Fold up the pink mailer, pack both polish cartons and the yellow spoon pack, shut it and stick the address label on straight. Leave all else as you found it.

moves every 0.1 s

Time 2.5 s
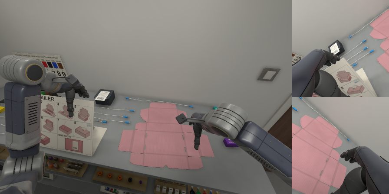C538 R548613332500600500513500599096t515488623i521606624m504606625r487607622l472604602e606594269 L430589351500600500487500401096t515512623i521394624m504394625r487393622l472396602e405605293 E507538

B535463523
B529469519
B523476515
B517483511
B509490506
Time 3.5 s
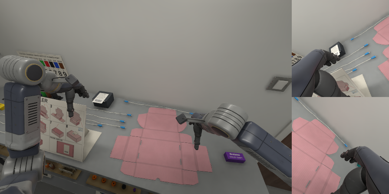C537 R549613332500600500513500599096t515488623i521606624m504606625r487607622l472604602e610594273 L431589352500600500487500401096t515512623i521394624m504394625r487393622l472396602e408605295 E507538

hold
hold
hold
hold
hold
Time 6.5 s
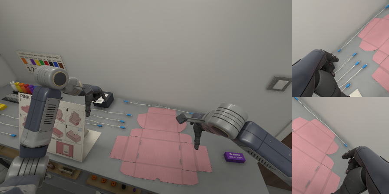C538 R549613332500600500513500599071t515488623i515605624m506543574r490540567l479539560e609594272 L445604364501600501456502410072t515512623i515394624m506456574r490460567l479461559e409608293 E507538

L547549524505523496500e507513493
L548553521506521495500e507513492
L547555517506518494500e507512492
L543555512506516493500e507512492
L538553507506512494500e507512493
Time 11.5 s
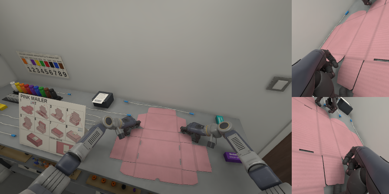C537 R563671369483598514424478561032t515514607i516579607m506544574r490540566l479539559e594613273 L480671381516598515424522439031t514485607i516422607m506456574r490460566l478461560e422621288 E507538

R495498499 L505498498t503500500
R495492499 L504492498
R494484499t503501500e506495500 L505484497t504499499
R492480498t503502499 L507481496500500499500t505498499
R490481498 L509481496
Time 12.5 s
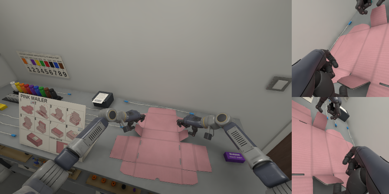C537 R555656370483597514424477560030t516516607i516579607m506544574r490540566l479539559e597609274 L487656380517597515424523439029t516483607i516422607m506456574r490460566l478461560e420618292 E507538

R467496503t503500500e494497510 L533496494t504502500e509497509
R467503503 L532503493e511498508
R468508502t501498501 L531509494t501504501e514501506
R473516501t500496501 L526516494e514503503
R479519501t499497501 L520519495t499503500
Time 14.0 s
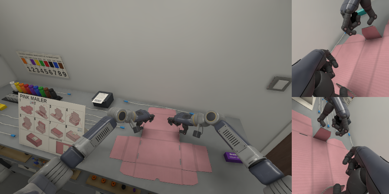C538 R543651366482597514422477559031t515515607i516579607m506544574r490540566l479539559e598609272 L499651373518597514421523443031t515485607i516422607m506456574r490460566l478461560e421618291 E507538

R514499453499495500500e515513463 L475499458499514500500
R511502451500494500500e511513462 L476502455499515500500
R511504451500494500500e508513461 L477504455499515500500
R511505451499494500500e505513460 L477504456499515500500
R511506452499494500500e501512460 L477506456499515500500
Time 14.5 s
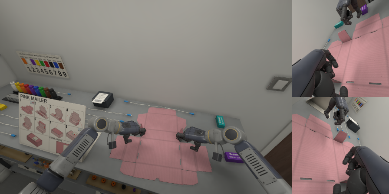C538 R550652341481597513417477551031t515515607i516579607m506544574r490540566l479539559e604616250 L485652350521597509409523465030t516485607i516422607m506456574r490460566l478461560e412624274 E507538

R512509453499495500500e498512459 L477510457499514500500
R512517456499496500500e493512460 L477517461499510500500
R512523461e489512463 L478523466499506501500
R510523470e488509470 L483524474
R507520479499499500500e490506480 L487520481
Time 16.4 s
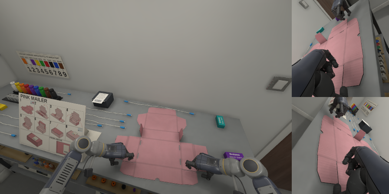C537 R557666316480597510414478546031t515515607i516579607m506544574r490540566l479539559e597624225 L472666329522597505405522480030t516485607i516422607m506456574r490460566l478461560e415632251 E507538

R498514499 L500514499
R498513499 L500513499
R498510499 L501510499
R497507499 L503507499
R495503500 L505504498
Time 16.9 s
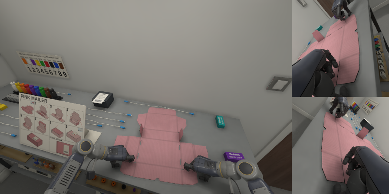C537 R556671316480597511414478547031t515515607i516579607m506544574r490540566l479539559e595626226 L472671329521598505404522480030t515484607i516422607m506456574r490460566l478461560e417633251 E507538

R492503500t501501500 L508503498
R492502501 L509503499
R493502501t502500500 L507502499
R494500500 L505501498
R494498500 L505499498
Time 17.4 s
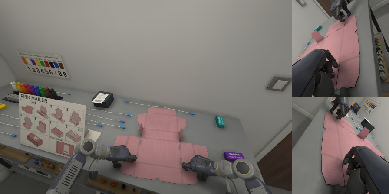C537 R554671317481598510414479547032t515514607i516579607m506544574r490540566l479539559e595626226 L474671329521598505404521480032t515486608i516422607m506456574r490460566l478461560e418633251 E507538

R494491500 L505492498
R494484499t502502499e505497500 L505485498t502498499
R493481499t502503499e506496501 L507481497
R491482499e504497503 L509481496
R487483500t503504498e502498504 L512483496t502497498
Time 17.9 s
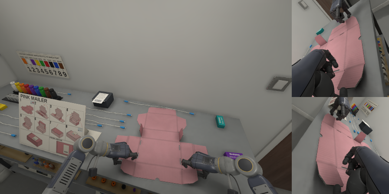C537 R552663317481598511414478546032t515514608i516579607m506544574r490540566l479539559e597625227 L476663328521598505404522480032t515486607i516422607m506456574r490460566l478461560e416632252 E507538

R484484500e502499505 L515484496t503497498
R479484501 L521484495
R473485502 L527485494t503497499
R468490503 L531491494
R467495504 L533496494t503500500
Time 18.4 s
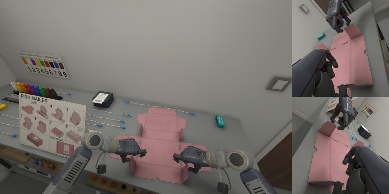C537 R540654319481598510414478546027t516519606i516579607m506544574r490540566l479539559e598624232 L488654327521598505404522481027t516481606i516422607m506456574r490460566l478461560e417632258 E507538

R467502503 L533503494t502502500
R469508503t501497501 L531509494t502504501
R473513503t500497501 L526513495
R479518501t500497501 L520517495t500503500e508503498
R487524500t499498500 L512524496t499502500
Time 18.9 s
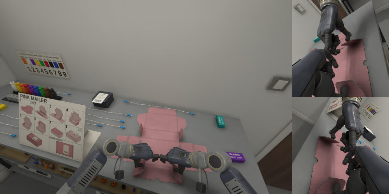C538 R527661321481598510414478547030t518516607i516577607m506544574r490540566l479539559e593628237 L501662325521598505404522480029t518484607i516424608m506456574r490460566l478461560e422634259 E507538

R494526499t499498500 L505527498t499502500i500499500
R495519498e496502498 L505519497t499502500
R495507498t499499500 Lt499501500i500496500
R497489498i500504500 L501487497t499501500
R501473497t499500500i500505500 L496471497i500494500
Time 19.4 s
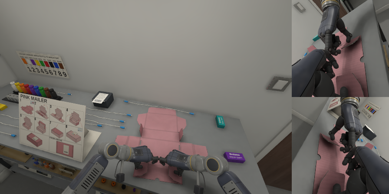C538 R526664321479597511415476547031t516515607i516578607m506544574r490540566l479539559e591629235 L501664324523597505405523480031t516486607i516424608m506456574r490460566l478461560e424635256 E507538

R510465496 L487462500t499500500i499494500
R520464497 L477462504500499501500
R530472502t500501500i500499500 L469473513500493501500t500499500i500501500
R537483507 L465486521500488501500i500503500e489496499
R541493511i500498500 L465495525500485500500e492497496
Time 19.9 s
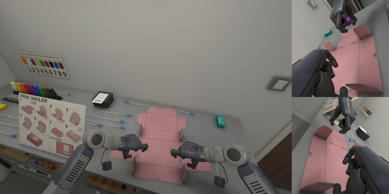C537 R541650322480597511414477546031t516515607i516579607m506544574r490540566l479539559e599624236 L487650332521597508408522468031t516485607i516421608m506456574r490460566l478461560e417632259 E507538

R542499514 L466499526500483500500e495499495
R542501515 L466500526500483500500
R542502515e512488508 L466502526500484500500
R541506514e510489508 L465505527500485500500
R539512512e506493508 L464511526500486500500
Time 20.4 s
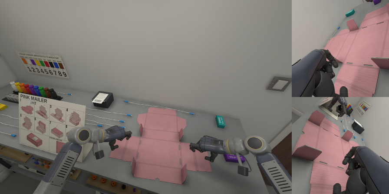C538 R563652330480597510414477546030t516516607i516578607m506544574r490540566l479539559e605618240 L470651346519597513421522443031t516485607i516422608m506456574r490460566l478461560e415631257 E507538

R535520510e503496508 L466519523501491500500
R530525508e501498508 L470525519501496501500
R523523506e499500507 L476525514
R517518503e499500506 L482520509
R509510501e499499503 L490510504
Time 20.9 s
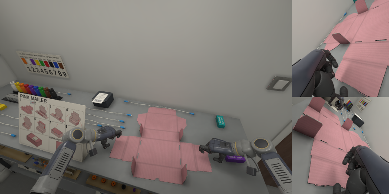C538 R578663334480597510414477546030t516516607i516578607m506544574r490540566l479539559e605616243 L455663356517598515426522437031t516485607i516422608m506456574r490460566l478461560e413630259 E507538

L497503500500499500500
hold
hold
R499506499 L501505500
R499512500 L501511500
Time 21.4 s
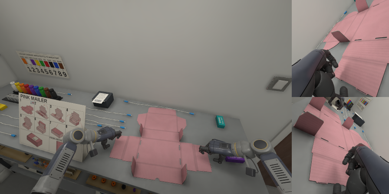C538 R578666334480597510414478546030t516516607i516578607m506544574r490540566l479539559e605617244 L454666356517598515426522436031t516485607i516422608m506456574r490460566l478461560e413630259 E507538

R498514500 L500514499
R498512499 L501513499
R498510499 L501510499
R497507499 L502506499
R495503500 L505503498
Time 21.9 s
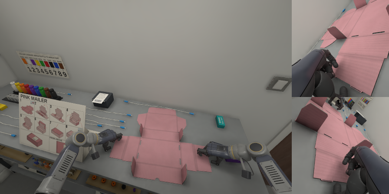C537 R578671335480597511414478546030t515516607i516578607m506544574r490540566l479539559e603619245 L455671357516598515426522436031t515484607i516422608m506456574r490460566l478461560e415631259 E507538

R492502500 L508503498
R490502501 L509503499
R491501501t501499500 L508502498
R493500500 L507501498500501499500t502500500
R493498500 L506498498
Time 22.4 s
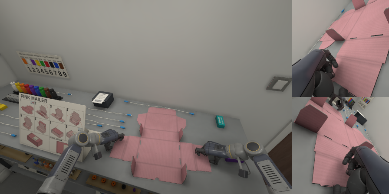C537 R575671335481598511414478547032t515514608i516578607m506544574r490540566l479539559e602619246 L457671356516598515426522437032t513485607i516422608m506456574r490460566l478461560e416631259 E507538

R494492500t502502499 L506492498t505499500
R494486499t502503499e504497498 L506485498500501499500t506498499
R492483499e505496498 L508483496500503499500
R490484499t503505498e503497500 L511484495500506499500t507498498
R488485500e501498500 L514485494500509499500t508498498
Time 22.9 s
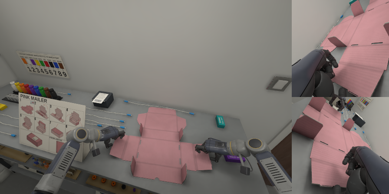C537 R574663335481598511414478546032t515514608i516578607m506544574r490540566l479539559e604617245 L459663356517598514422522442031t513485607i516422608m506456574r490460566l478461560e414630261 E507538

R486486500t503505498e501499501 L516487494499511499500t508498499
R483488501e500499501 L519489493499512499500t509498499
R481489501t503504498e499500502 L521490492499514499500
R477491502e498501503 L524492490499516499500t508499499
R475493502e497502503 L526495490499516499500t508501499
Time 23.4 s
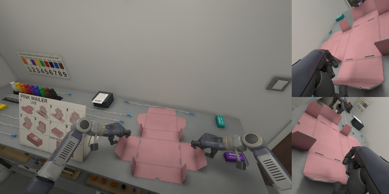C537 R566656337481598511414478546027t517519606i516578607m506544574r490540566l479539559e605616246 L468656353520598509409522464027t517481606i516422608m506456574r490460566l478461560e410625269 E507538

R474496502t502500500e496503504 L526497490500515499500
R474499502t502498501e495504505 L524500491500513499500t505503500
R475504502t501497501e494505504 L524506492499509500500t503504501
R478508501t501496501e494506504 L522509493500505500500t501505501
R487507500t500495501e495504502 L514505496
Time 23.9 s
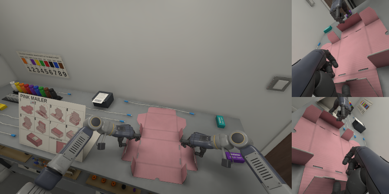C538 R554657338481598510414478546029t518517607i516578607m506544574r490540566l479539559e603617248 L480657349521598505404522481031t521485607i516422608m506456574r490460566l478461560e412623276 E507538

Rt500497501e498502500 Lt499503500
Rt499498500 L501500498t498502500
R499500498 Lt497501500
Rt499499500 Lt497500499
Lt497499499
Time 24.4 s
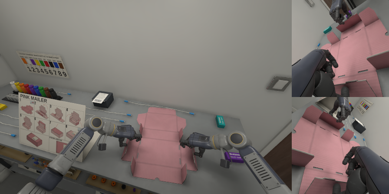C538 R554657338480597510414478546031t516515607i516578607m506544574r490540566l479539559e603618248 L481657349521598505404522481033t518487608i516422608m506456574r490460566l478461560e412623276 E507538

R499501499501500499500t499500500i500497500 Lt497499500i500503500
R499505498501498494500i500495500 L499505498502503505500t498499500i500505500
R500510497501495488500t500501500 L497510496505506512500i501505500
R500509497502493485500i500495500 L498509496506507514500i501505500e495491509
R499506497502493484500i501495500 L499506497506506515500i500505500e495489511
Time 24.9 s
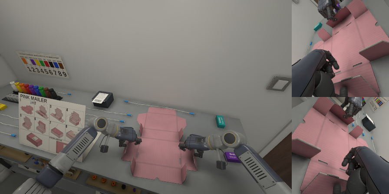C538 R554661337498599512408493539028t516515607i517572608m506544574r490540566l479539559e604616250 L479661348505599510401506490028t515485607i517428608m506456574r490460566l478461560e411621278 E507538

R500505497502493484500i500495500 L499505498506506515500i500505500e497490512
R500504497502493484500i500495500 L499504498506507514500i501505500
R500503497502494485500i501495500 L499503498506507514500i501505500
R499502498501494485500i501495500 L499502498506507515500i501505500
R500501498501493484500i501495500e504486518 L499501497506507515500i500505500
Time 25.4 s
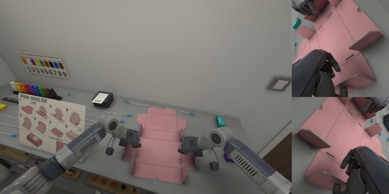C538 R555663336526595516406521527024t516515607i518565608m506544574r490540566l479539559e607610257 L478663348479595523402478502024t516485608i518436608m506456574r490460566l478461560e410616285 E507538

R500501498502493484500i500495500 L500500498506507514500i500505500
R500500498502493484500i500495500 L500501498506506514500i500505500
R500500498502493484500i500495500 L500501498506507515500i501505500
R500500498502493485500i501495500 L499500498506507515500i501505500
R500500498501494485500i501495500 L499499498506506514500i501505500
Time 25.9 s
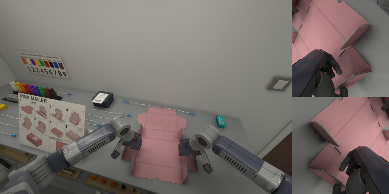C538 R557662336550583524414548516021t516515608i519557608m506544574r490540566l479539559e607604266 L476663348458583537413452510021t516485608i519443608m506456574r490460566l478461560e412611292 E507538

R500499499501496490500i501495500 L499498499504504509500i500505500
R501498499i500495500 L498498500i500505500
R501498498t500502500i500498499 Lt500494499i500504497m500500499r500500499l500500499
R501498498t500511499i501493495m500500498r500500498l500500499 L499498498t501484497i502510492m500500497r500500497l501500498
R497495499499500497500t501520495i503487489m500500497r500500497l500500497 L503495497500500503500t502476493i504516486l501500497
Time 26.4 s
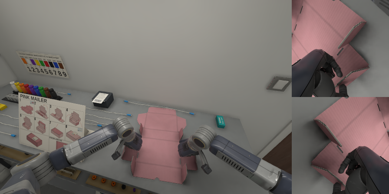C538 R558661336555579526417553514012t516520608i520550605m506543573r490540565l479539559e606602269 L476662348454579540416446511007t516476607i521453603m506456572r490460564l479461558e412610294 E507538

R493490499498500493500t502526491i504482485m500500497r500500497 L507491496501500507500t503477493i504515488m500500497r500500497
R488484498499500493500t502520493i503488491m500500497r500500497l501501497 L511485495501500507500t503482493i503512493m500500497r500500497l501500497e512487519
R484479497500500495500t503523488i503485491m500500497r500500497 L514479493501500505500t503477488i503515491m500500497r500500497
R480478497500500497500t503523487m500500497l501501498e490488520 L517478491501500503500t503477485i504516487m500500497r500500497l501499498
R478480497t504523484i504483487m500500497r500500497l500500498 L520480490t504477483i505518484m500500497r500500497l500500498
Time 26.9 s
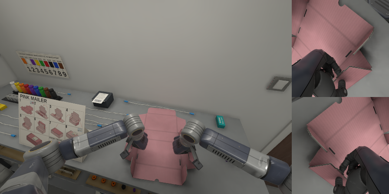C538 R551653335562574525422561513000t516531609i520545604m506544569r490540561l479540555e602597278 L481653345447574541422438510000t516469609i520455605m507456568r490460560l479461555e418605302 E507538

R478484496500500501500i505482484m500500497l500500498 L520483491500500498500i505518482m500500497l500500498
R480488496500500504500t504522482i505481482m500500497r500501497l500500498 L518487492499500496500
R485492498500500504500 L513492493499500497500i505519481m500500497r500499498l500499498
R490496498501500503500i505481481m500501497l500501498 L509496495500501498500
R494498498 L506498497500501498500
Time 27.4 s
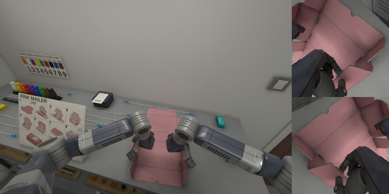C538 R542647334559577525420558514000t516532610i520546606m506544565r490541557l479540552e599596282 L490648342450576541420441510000t516468610i520454606m507456564r491459557l479460552e423604305 E507538

Rr500501499 Lm500499499r499499499l500499499
hold
hold
R505499498500499506500t503515491i503488490 L494500500499500494500t503485491i503512490
R512499497501499512500t500501499i500498499 L488499501498500488500t500499499i500502499
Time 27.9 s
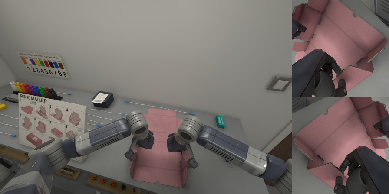C538 R543647334556579525417555514000t516532610i520546606m506545563r490542557l478541551e600597280 L490648342453578541417445511000t516468610i520454606m507455563r490459556l478459551e421605303 E507538

R519499496502500516500t500498500i500501501 L481499502498500484500t500502500i500499501m500501500r501500500
R523500496503500518500t500497500i500502501 L476500502498500482500t500503500i500498501
R525502496503500518500t501496499i500504501 L474502502497500482500t501504499i500496501
R525504496503500517500t501495498i499511501m500500502r500499502l500499501e513514455 L475504503497500483500t501505498i499489501m500500502r500501502l500501501
R521505496503500517500t500490498i497519500m500499506r500500504l500499503 L479505503498500483500t500510498i497481500m500500506r499501504l501503503
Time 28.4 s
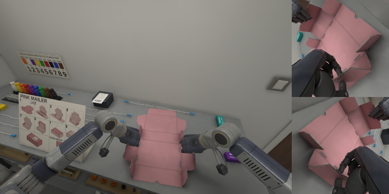C538 R555649332526592531404522516008t516526609i520554607m506544564r490541558l478541552e611606256 L478649344484592536403478513008t517474609i520446608m507456564r491459557l478460551e407614285 E507538

R515504497503500516500t500490499i497519501m500498507r500499503l501498504 L484504502498500484500t499514500i497475500l500501505
R509497498502500514500t500494499i498513500m500499507r500499506l501499505 L491497501498500486500t497516509i496473509m500500506r500500506l500501504
R504490499502500513500t500500498m500500505 L496489500499500487500t499518515i498473518m500500506l500501503e497504489
R499481500t501504499m500501504r500500504l500500503 L500482499499500492500t502524513i499474515r500500504l500500502
R496477498t501505499 L505477499t503520506i500483506l501500502
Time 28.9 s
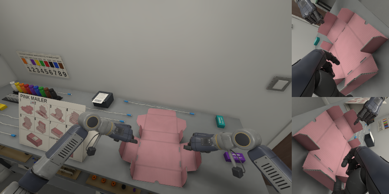C538 R557643332506594534401500516021t517521607i517570607m506543574r490540565l479539558e611611245 L475644345505594534401500513060t516504624i515402625m507456574r490460565l478461557e404618275 E507538

R492485491501501499500r500500502l500500502 L519482498497499500500t500511500i500489499r500500502
R489496482503501499500e500503486 L533490499495498501500t498504499r500500501l501500502
R487500475505501498500e498507478 L543494499493498501500
R486500472505502497500e496509476 L548494499493497501500
R484501471505502497500 L549494498493497501500
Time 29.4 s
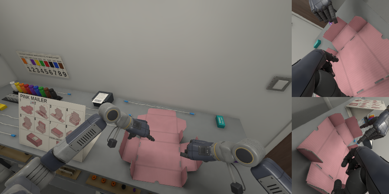C538 R550641321510591541402503519019t517523606i517570607m506544574r491540566l479539559e610612237 L496639344502597523400500509072t515512623i515394624m507456574r490460566l479461559e411613290 E507538

R483501471506502497500 L547497498493497500500
R484504472505502497500 L540510499494498500500e527494521
R486509475504501498500 L531526499495499500500e522501511
R490516483503500499500 L516538499
R494520491502500499500 L504543499
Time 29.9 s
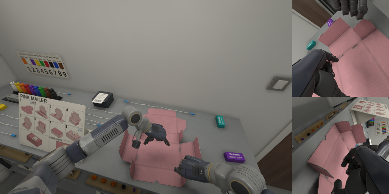C538 R543647310515586548402505521019t517523606i517570607m506544574r491540566l479539559e605617222 L513651344500599514400499506072t515512623i515394624m507456574r490460566l479461559e424612300 E507538

R497520496 L499538499
R499516499 L499530499
R500509500 L499516499
L499504499
L499500499500499500500
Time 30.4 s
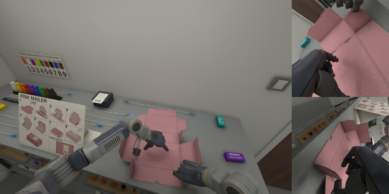C538 R543652309515586548402505521019t517523606i517570607m506544574r491540566l479539559e604617219 L513662343501599514400500506072t515512623i515394624m507456574r490460566l479461559e425617295 E507538

hold
hold
R500507500t500503500i500496500 L499508501
R500515501t500504500i500495500 L500517502500501500500
R500515501 L500518501
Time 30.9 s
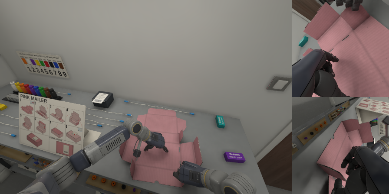C537 R543656310515586548402505521015t517525607i517568608m506544574r491540566l479539559e604618219 L513666344501599514400500506072t515512623i515394624m507456574r490460566l479461559e426618294 E507538

R500511500t500503500i500495500 L500514500e501501499
R499505499i500495500 L499511499
Rt500502500 L498511499
R499500500t500503500i500495500
R498501501t500503500i500495500 L498511500t502498501
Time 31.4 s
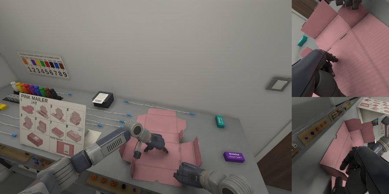C537 R543659311515586548402505521007t517530607i518560608m506544574r491540566l479539559e604618220 L514669345501599515400500506073t513514622i514394624m507456574r490460566l479461559e427619295 E507538

Rt500504500i500495500 Li502500500
R498500501t501504500i501495500
R497499501i501495500 Lt503497501
Rt500503500i500495500 Li502499500
R498500501t500503500i500496500 Lt503496502
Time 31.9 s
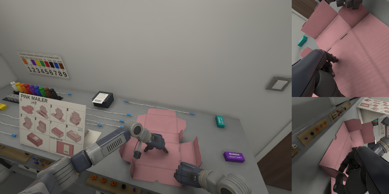C537 R542659311515586548402505521000t518535607i519553608m506544574r491540566l479539559e603619220 L514669345502599515400501506074t514514622i515395624m507456574r490460566l479461559e427619295 E507538

R497500501499501500500t500503500 Lt503495502i502498500
R498498504494501500500t500501499
R500496507488501500500t501508495i502491494m500500499r500500499l500500499 Lt503495502i502499500
R501495510484501500500t502517489i504484487m500500497r500500497l500500497 Lt504495502
R501495512482501500500t503523483i505478481l501500497
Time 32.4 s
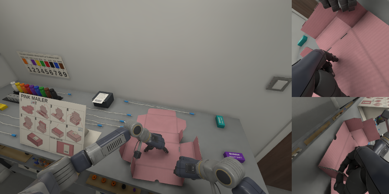C537 R542658313515594530403509521000t518537606i519552608m506544572r491540564l479539557e602621231 L514669345501599515400500506073t515513623i515393623m507456574r490460566l479461559e427618295 E507538

R501496512482502500500t503522484i505479482m500500497r500500497 Li503501501
R503497512482503499500t503523484i505478481m500500497r500500497l501501498 Li502501501
R504498513482503499500m500500497l500500498
R504499514482503499500m500500497r500500497l500500498
R504500515482504498500m500500497r499500497l500500498
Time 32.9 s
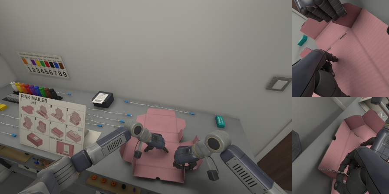C537 R542656318516599495403516521000t518538606i519552608m506544568r491540560l479539554e602617254 L514669346501599515400500506073t515513623i515394623m507456574r490460566l479461559e427618295 E507538

R504502517483504498500
R505504518489503498500m500500497r500501498l500501498
R506506518 Lt503495502i503502501
R506509519
R506511519i505478482m500501498r499501498l500501499 Li504502501
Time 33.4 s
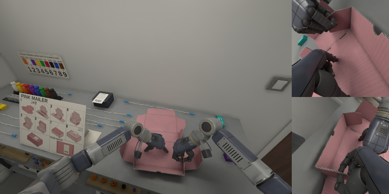C537 R543657327516597482404520521000t516537605i520552607m506544564r491541558l479540552e600612268 L514669346501599515400500506072t515512623i515394623m507456574r490460566l479461559e427618296 E507538

R506514518
R506516517
R506517514i505478483r500502499 Lt504495502
R505516510
R504512505
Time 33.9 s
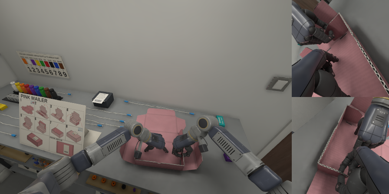C537 R544663334516597481404520521000t514537606i520551607m506545563r490543556l478541551e596611273 L514669345501599515400500506072t516513623i515394624m507456574r490460566l479461559e427618295 E507538

Li503502501
Lt503495502
hold
Rt506519489i504483489
R503502501501499499500t502507497i501494497
R503500502501498499500t500499500i500501500
